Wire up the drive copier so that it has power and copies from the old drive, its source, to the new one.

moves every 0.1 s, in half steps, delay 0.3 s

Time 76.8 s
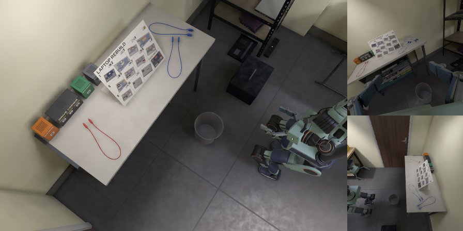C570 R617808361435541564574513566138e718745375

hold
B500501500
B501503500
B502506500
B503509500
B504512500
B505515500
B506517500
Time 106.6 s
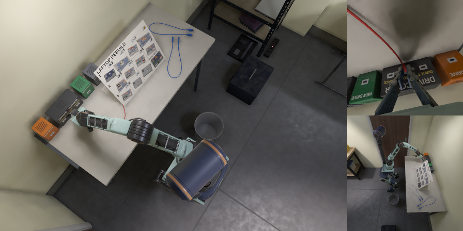C570 R353857383446576537444500417010e463763329

R484496511
R480496514
R477496516503500504500
R477496516
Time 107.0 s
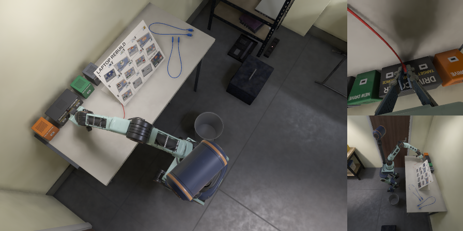C570 R352857384447577536444500417010e462764331

hold
hold
R486496511
R495496505
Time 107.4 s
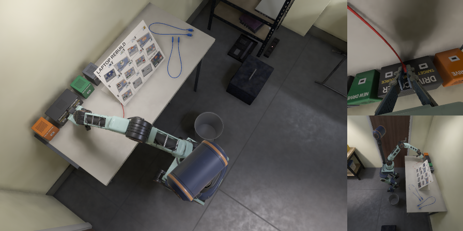C570 R351857385448578536444501417010e460766332

R500498502
R504498499
R504498499
hold
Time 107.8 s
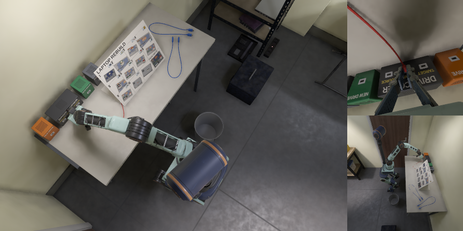C570 R351858385447577536444500417010e461765332

hold
R502498500
R500498502500500500518
hold
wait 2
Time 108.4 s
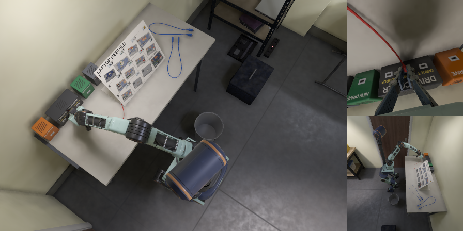C570 R351858385446576537444500417010e461764330

hold
hold
R500498498
R505490495
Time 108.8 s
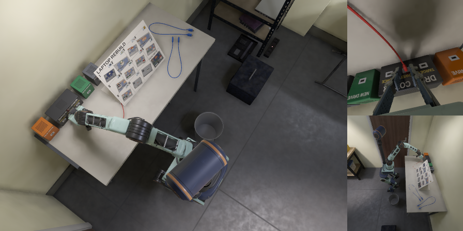C570 R351857385446576537444500417029e461764331

R513478492
R520462488
R521448484
R519444484
R516450489
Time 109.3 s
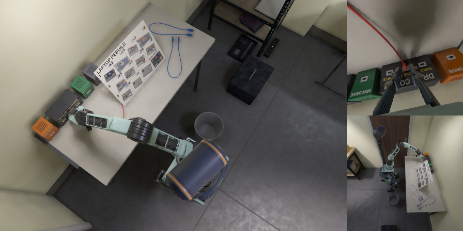C570 R353854384446576537444500417029e463763330

R509470494
hold
hold
hold
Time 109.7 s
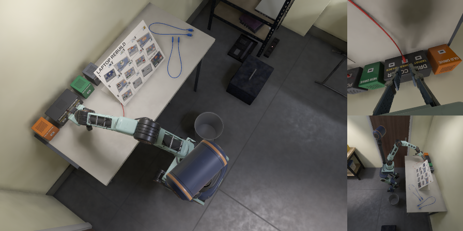C570 R357843381446576537444500417029e471757328

R526500497500502500500
R554498496502502498500
R580496495503506493500
R597498494504510487500
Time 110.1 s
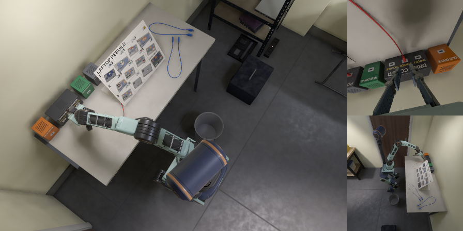C570 R357843381446576537444500417029e471757328

R603498495505514483500
R608498499508518476500
R604498501509520474500
R603498508510520476500
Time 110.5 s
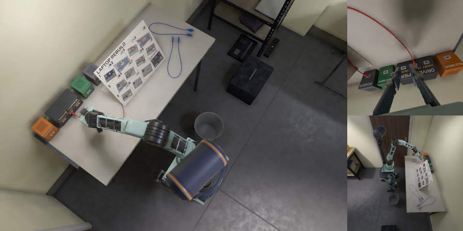C570 R376842379453578541440506420029e482751324

R603498518510522478500
R605498528512522477500
R599500539512520479500
R595500550511520482500
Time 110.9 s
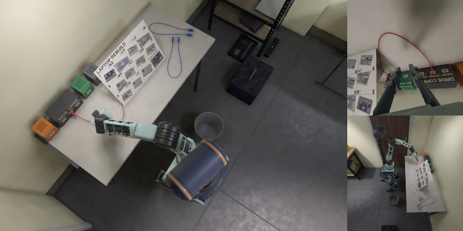C570 R399842380473581552431521430029e492747320

R590500561512520486500
R583498566510518490500
R580500573510518490500
R573500576511516492500
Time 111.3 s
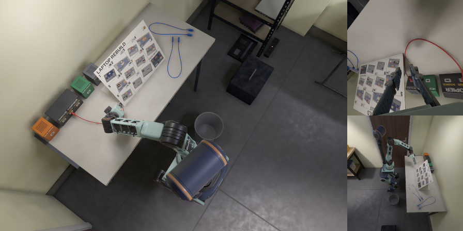C570 R420842389492579561426536444029e498745321

R569500579509516496500
R568500581510514500500
R568502583511514502500
R564502582509514504500
